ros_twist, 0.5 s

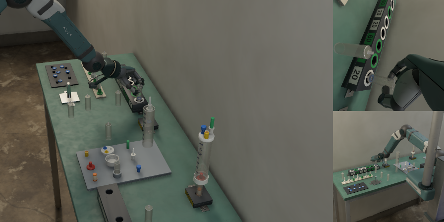R 767 183 79, 65 -36 -67, 50 87 1, 8, tips 18 30 107, 19 61 107, 7 44 64. Base. Camera 497 -1267 980, 21 81 -56, 98 -21 6

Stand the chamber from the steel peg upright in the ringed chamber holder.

twist: {linear: {x: 0.001, y: 0.001, z: -0.045}, angular: {x: 0.00, y: 0.00, z: 0.01}}
gripper: {position: 0.004}
thumb: {thumb_x: 0.000, thumb_y: 0.000, thumb_z: 0.000}
index: {index_x: 0.000, index_y: 0.000, index_z: 0.000}
middle: {middle_x: 0.000, middle_y: 0.000, middle_z: 0.000}
cmd_vel: {linear: {x: 0.000, y: 0.000}, angular: {z: 0.000}}
